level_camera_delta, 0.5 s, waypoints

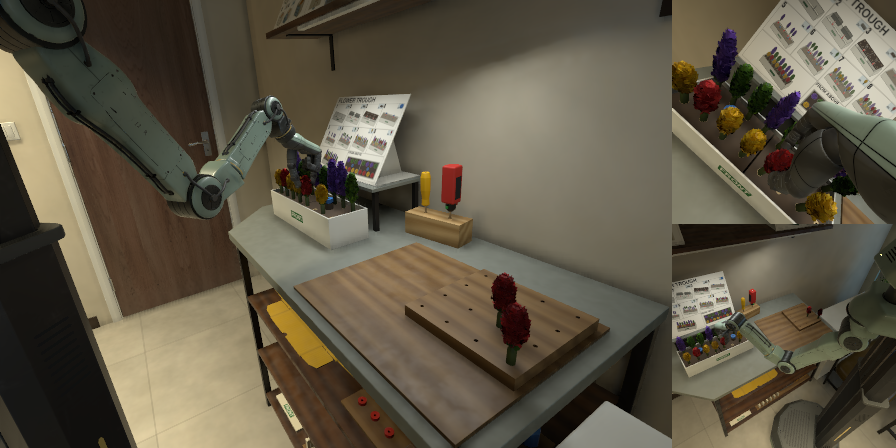R -121 273 1144, -1 100 0, 75 1 67, 24, tips 20 26 149, 20 84 151, 9 54 76, -13 51 67. Base. Camera 446, -3 35 93, 100 8 0

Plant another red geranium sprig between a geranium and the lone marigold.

R509448477500500500512t500492500i500509499m499500508r500497509 B500500500
